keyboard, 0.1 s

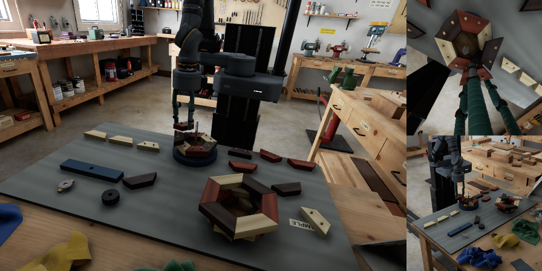R -42 347 752, 0 100 0, -45 0 -89, 52. Base. Camera 459, 4 47 88, 100 -8 0

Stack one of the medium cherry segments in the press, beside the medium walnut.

> d1 x9
